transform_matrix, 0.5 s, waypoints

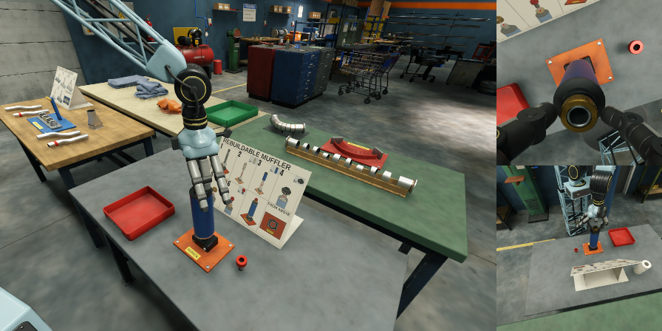R 593 -115 289, 0 1 -100, -63 -77 -1, 48, tips 0 -37 176, 30 125 157, 0 35 178, -30 124 157. Base. Camera 136 -439 702, 79 30 -54, 38 -92 4
matrix: 0.775 -0.632 0.002 0.593 -0.632 -0.775 0.006 -0.115 -0.002 -0.006 -1.000 0.289; gripper: 0.048; thumb: 0.000 -0.037 0.176; index: 0.030 0.125 0.157; middle: 0.000 0.035 0.178; ring: -0.030 0.124 0.157
base: 0.000 0.000 0.000

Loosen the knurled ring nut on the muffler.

matrix: 0.179 -0.984 0.001 0.594 -0.984 -0.179 0.001 -0.116 -0.001 -0.001 -1.000 0.290; gripper: 0.039; thumb: 0.000 -0.032 0.176; index: 0.030 0.124 0.158; middle: 0.000 0.030 0.178
